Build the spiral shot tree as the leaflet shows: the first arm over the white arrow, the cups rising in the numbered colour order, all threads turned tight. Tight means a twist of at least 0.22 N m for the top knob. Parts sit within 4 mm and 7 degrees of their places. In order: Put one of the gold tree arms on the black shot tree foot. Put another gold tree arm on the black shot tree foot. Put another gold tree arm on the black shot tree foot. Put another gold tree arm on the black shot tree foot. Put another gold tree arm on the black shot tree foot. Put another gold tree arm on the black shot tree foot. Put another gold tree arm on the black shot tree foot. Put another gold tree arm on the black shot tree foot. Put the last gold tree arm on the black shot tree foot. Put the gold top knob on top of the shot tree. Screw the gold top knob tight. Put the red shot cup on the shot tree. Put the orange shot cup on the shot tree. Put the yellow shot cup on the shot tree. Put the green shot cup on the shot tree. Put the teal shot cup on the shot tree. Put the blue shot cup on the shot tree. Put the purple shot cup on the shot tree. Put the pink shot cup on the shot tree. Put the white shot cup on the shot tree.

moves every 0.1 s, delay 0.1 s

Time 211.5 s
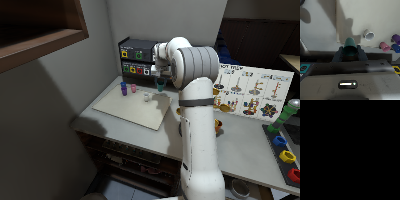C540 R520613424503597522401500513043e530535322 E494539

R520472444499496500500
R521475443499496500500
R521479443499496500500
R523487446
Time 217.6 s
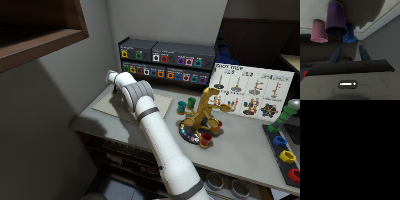C540 R450632469503557582400500504055e492573344 E494539

hold
hold
R501503503
R501506506
R502510510
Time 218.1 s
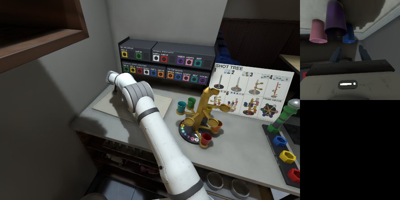C540 R450633471503557582400500504055e492576345 E494539

R502512511
R501514508
R500513503
R500510500
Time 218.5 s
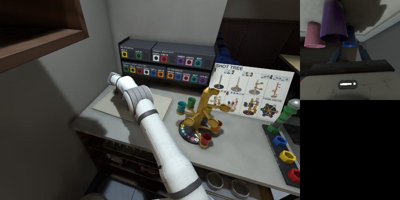C540 R450638474503557582400500504055e492582348 E494539

R501507499
R501504500
hold
R500500500
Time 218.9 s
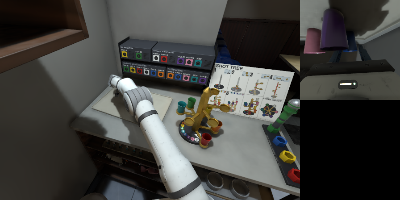C540 R451641474503557582400500504055e492582348 E494539

R500500500500500500485
hold
hold
hold
hold
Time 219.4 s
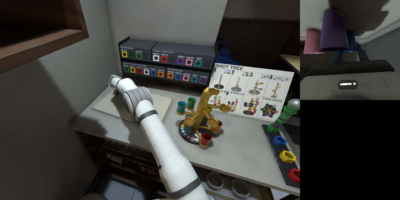C540 R451641474503557582400500504043e492583348 E494539

hold
R500500499500500500495
hold
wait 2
R500493500
